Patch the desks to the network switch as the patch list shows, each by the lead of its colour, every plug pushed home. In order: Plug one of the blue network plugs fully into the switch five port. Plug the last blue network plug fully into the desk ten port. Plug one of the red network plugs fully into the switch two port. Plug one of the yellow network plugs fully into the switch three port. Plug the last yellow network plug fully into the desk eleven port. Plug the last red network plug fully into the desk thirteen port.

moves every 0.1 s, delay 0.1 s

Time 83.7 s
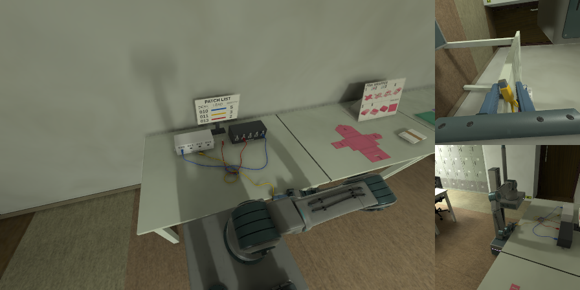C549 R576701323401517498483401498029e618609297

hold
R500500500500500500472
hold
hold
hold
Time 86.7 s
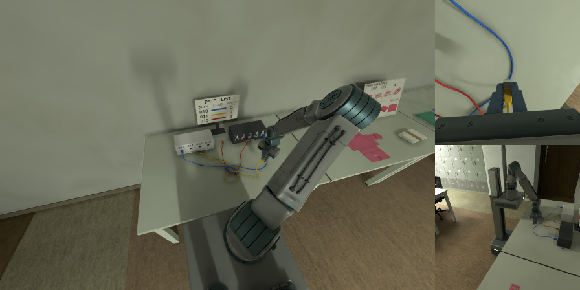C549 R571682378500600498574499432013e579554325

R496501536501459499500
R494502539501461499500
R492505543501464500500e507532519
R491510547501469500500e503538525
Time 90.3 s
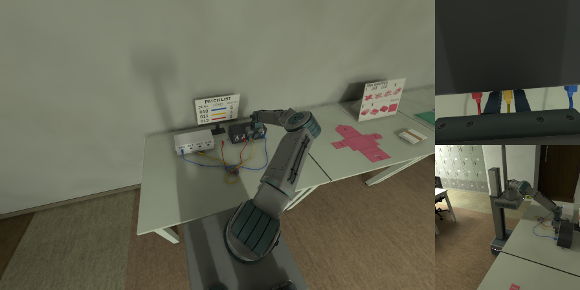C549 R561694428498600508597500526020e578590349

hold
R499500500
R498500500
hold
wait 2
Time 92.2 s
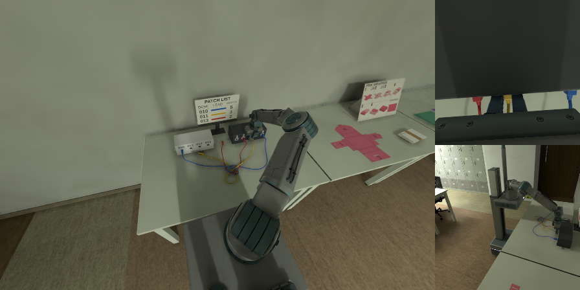C549 R560694430498600507597500526013e577591351

hold
R498500502501500500526
hold
hold
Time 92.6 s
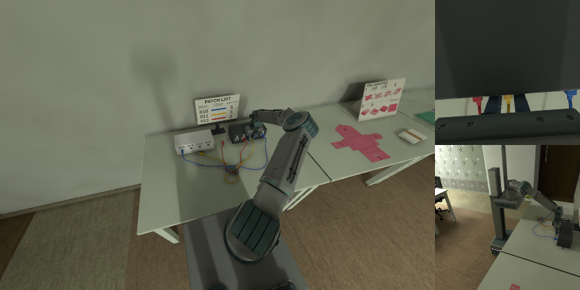C549 R560694430498600508597500526034e577590351

R501499500
R502494499e504498497
R502486496e506492494
R496477487500498500500
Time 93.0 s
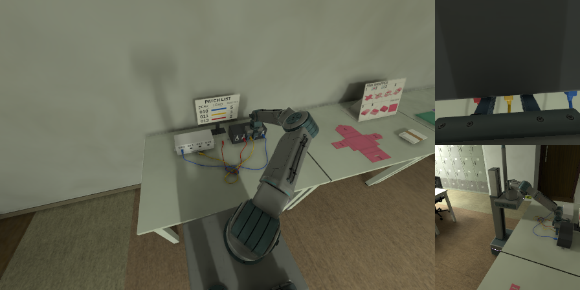C549 R560693430498600509597500526039e577590350

R485472475501495498500
R471475464503490497500
R461487456504486496500e492456483
R455496452504484496500e485461487
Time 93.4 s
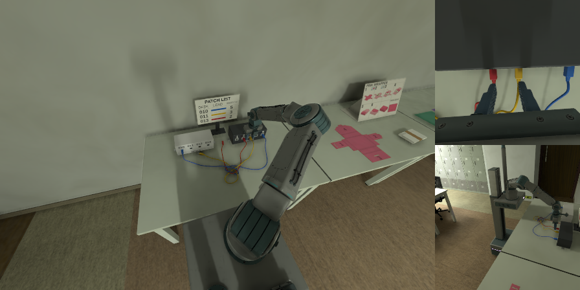C549 R554683421500599511594497533039e578576344

R452499451505484496500e477463491
R450499453505483496500e470466495
R447499458505483496500e464471500
R442500469506482497500e460479505
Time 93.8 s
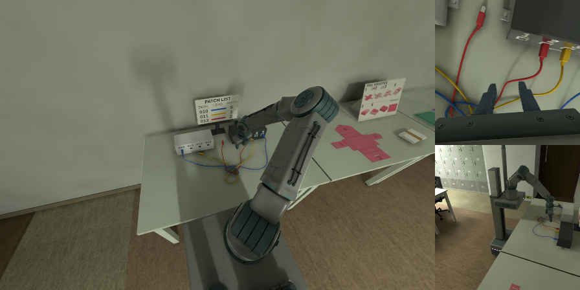C549 R535681401502598519584488553039e569560340

R437499483506481497500e460489511
R435498496506482498500e462499515
R434499508506483498500e464506518
R434499515506483499500e466512519
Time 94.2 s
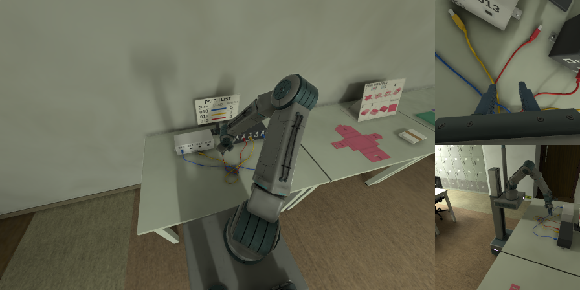C549 R509681393500596528566479572039e552555344

R434498518507483499500e467514519
R439505518506484499500
R445517516506486500500
R460526512504489500500
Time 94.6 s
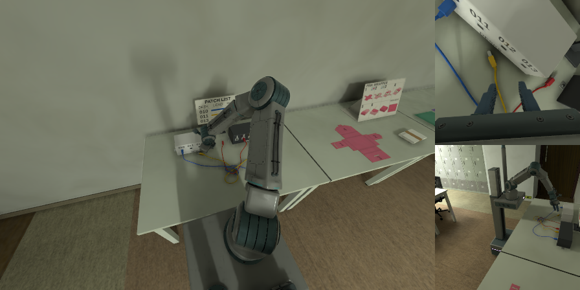C549 R482682400495593536547471583039e537561353

R480526506
R494519502501498500500
R500509500501500501500
hold
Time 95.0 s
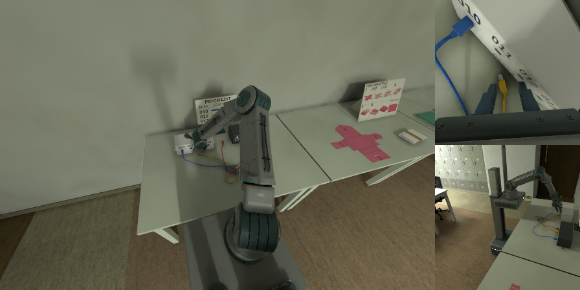C549 R471691403491592538538468587039e530571359

R501499500
hold
R500503500499499499488
R500507500496497497500
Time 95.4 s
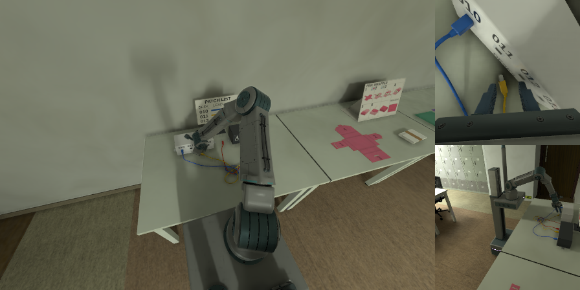C549 R471692403490592539538467586039e530571359

R500512499494495496500
R499514499492494495500
R500514499492494495500
R500513500493494495500
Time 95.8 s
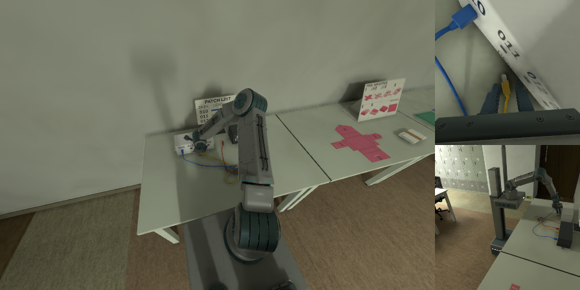C549 R471696403493595531531473591027e528574361

R500510499496495496500
R500504499498498498500
hold
hold
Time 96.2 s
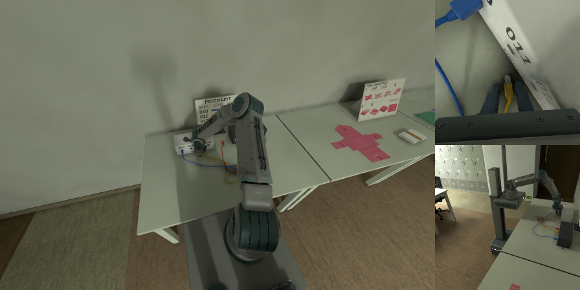C549 R471700402497597524524478595027e527578362

R500500500
R500500500500500500474
hold
hold
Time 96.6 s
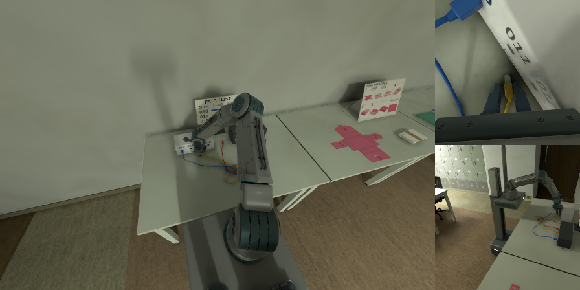C549 R471700403497597524524478594013e527578362

hold
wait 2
R501492496
R503480491
R508464485500504500500e511469485
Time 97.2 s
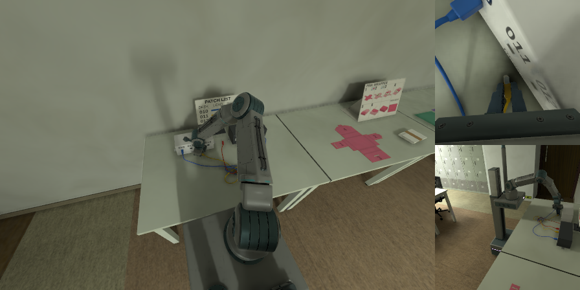C549 R471699402497597524524478594012e527577362

R515456480499510500500e514461479
R526468482499522500500e513467481
R536487488498534501500
R541501492497541501500
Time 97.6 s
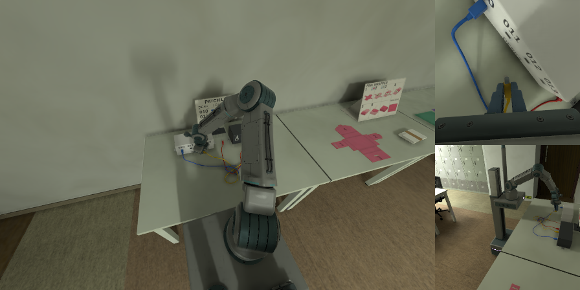C549 R477684395500597524539478589012e532563355

R542503494497543501500
R541503494498542502500e510494495
R541504494499542502500e513496495
R542505494499542502500e514497495
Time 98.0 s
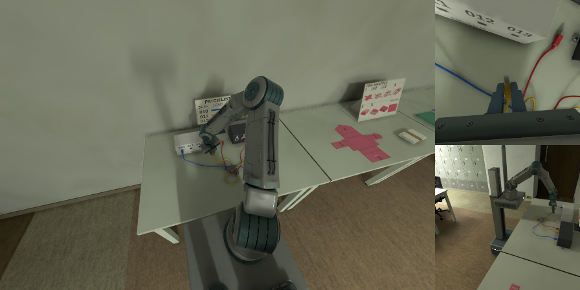C549 R494685392511598517584482552012e536559352

R541504494499542502500e514496495
R541503494499542502500e515496495
R541504493500542502500e515496494
R541504494500542502500e516497494
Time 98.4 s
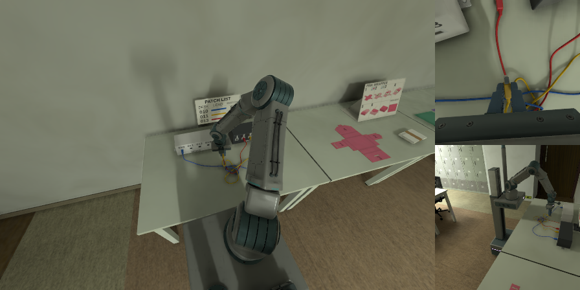C549 R512686389516598508599485494012e542557349

R541503494501542502500e517497494
R541503494501542502500e517497493
R541504494501542502500e517498493
R541504494502542501500e517499493
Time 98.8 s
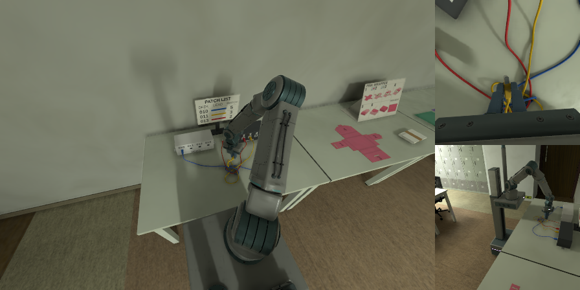C549 R529688386515599500577488437012e548556347

R541503494502542501500
R540503494502542501500
R540503494502542501500
R540504494502542500500
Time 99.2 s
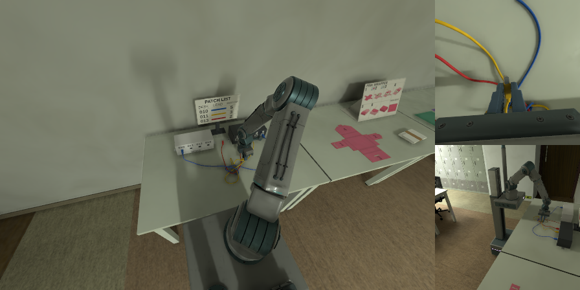C549 R546689384511599494527492404012e555556344

R541504494502541500500e517502494
R541504494502541499500e518503493
R541504494502542499500
R540503494502542499500
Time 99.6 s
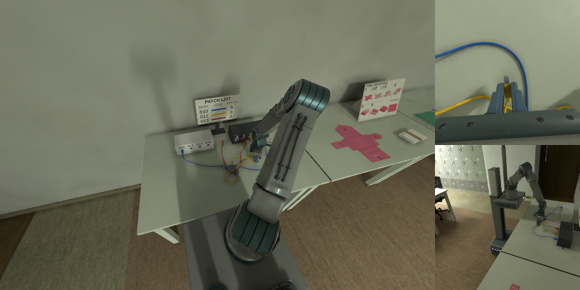C549 R563691381507599492466495406012e562557341

R540503492501542498500
R537504485501540498500e513502494
R532505476501538498500
R524506463501533499500
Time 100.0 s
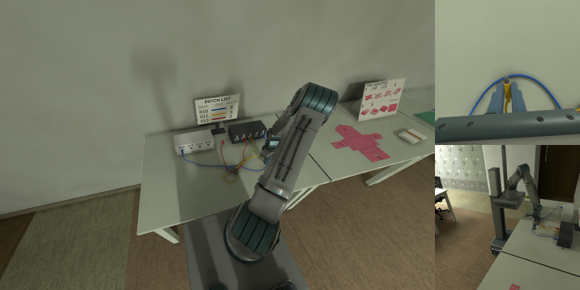C549 R580692377504599491418498442012e568558338

R515506453500527499500
R506506446500520499500
R501505444500515499500
R497505443499511500500e499492492
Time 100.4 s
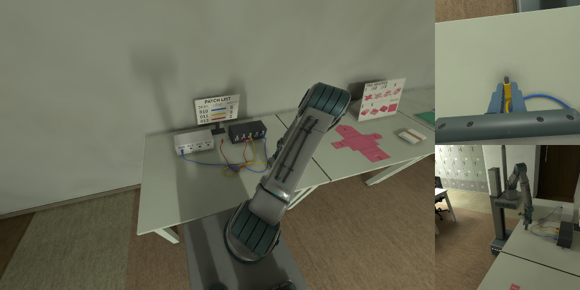C549 R587695359502600491402500479012e571555334

R495506445499509500500e502494493
R495506450500506500500e506497493
R496506456500504500500e509500492
R497506466e509502494
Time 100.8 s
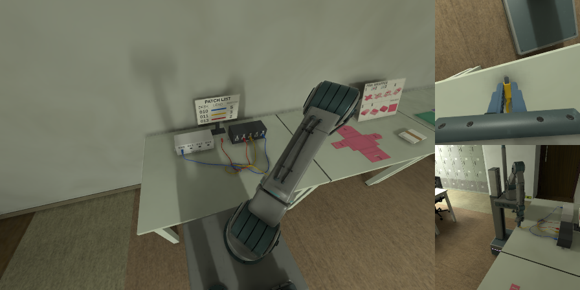C549 R585697336501600491400500493012e572552330

R498504476e507503496
R499502487e503501499
Re501501500
hold
